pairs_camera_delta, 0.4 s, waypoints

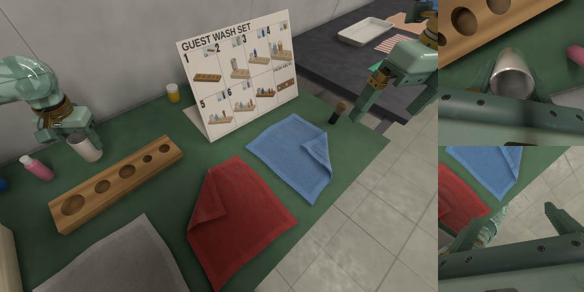R 310 -64 366, 0 62 79, 99 -12 10, 110. L -366 -2 546, -1 61 79, -100 2 -3, 54. Base. Head 0 52. Camera 1330, 0 -62 -79

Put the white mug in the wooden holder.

R: position x=+0 y=+0 z=+0 rotation rx=+0.1 ry=+0.0 rz=+0.0 | L: position x=-30 y=+107 z=-97 rotation rx=-0.5 ry=+0.4 rz=-0.3 grip=-6 | base forward=+0 left=+0 turn_left=+0.0 | head pan=-0.1 tilt=+0.0
